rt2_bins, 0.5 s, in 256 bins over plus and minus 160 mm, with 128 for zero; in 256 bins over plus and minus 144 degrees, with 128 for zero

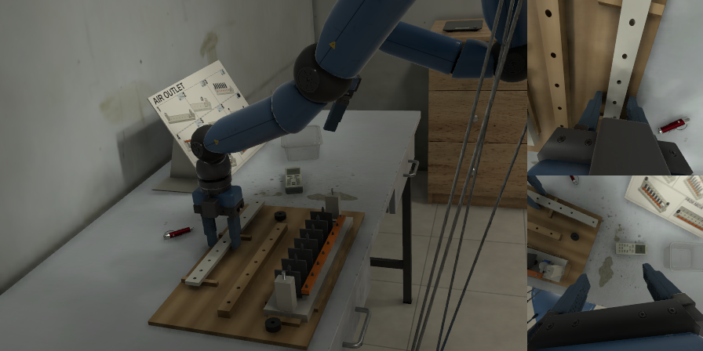R 407 -225 217, 42 -1 -91, 48 -85 23, 94. L 562 76 32, 0 -1 -100, 100 -1 0, 46. Base. Camera 40 1060 645, 36 -85 -39, -93 -34 -10

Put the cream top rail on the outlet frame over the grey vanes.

0 128 128 128 128 128 128 0 128 128 128 128 128 128 255 128 128 128
